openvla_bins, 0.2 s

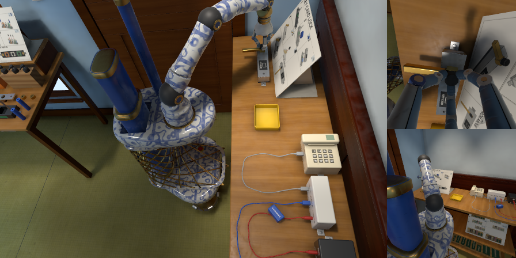R 363 -441 1419, 17 53 83, 89 29 -36, 21, tips 0 -18 147, 16 9 146, -18 9 146. Base. Camera 1097, -16 -52 -84

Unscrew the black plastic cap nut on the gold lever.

128 128 128 113 81 53 11 128 128 128 128 128 128 128 128 128 128 128 128
